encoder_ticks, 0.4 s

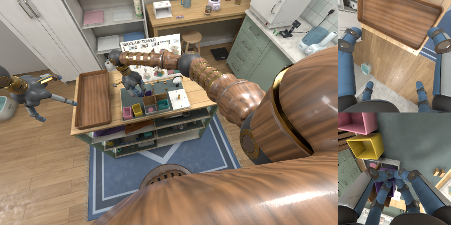R joints 14 64 -89 62 71 -101 102, 670 -81 946, -29 -23 -93, 62 -79 0, 6, tips 0 -13 177, 10 0 178, 0 13 177, -13 0 179. L joints 69 70 -86 119 56 -89 101, 664 352 1162, 41 3 -91, -52 -81 -26, 195, tips 0 110 179, 110 0 179, 0 -110 179, -110 0 179. Torso joints 500. Camera 63 -25 1729, 44 -19 -88, -40 -91 -1
2210,2781,1038,2758,2861,894,3207,6,0,-13,177,10,0,178,0,13,177,-13,0,179,2828,2839,1073,3407,2681,1035,3198,195,0,110,179,110,0,179,0,-110,179,-110,0,179,500

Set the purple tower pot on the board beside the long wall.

2213,2776,1036,2757,2859,895,3206,0,0,-6,174,-4,0,170,0,2,170,1,0,170,2827,2839,1073,3407,2680,1034,3200,195,0,110,179,110,0,179,0,-110,179,-110,0,179,500
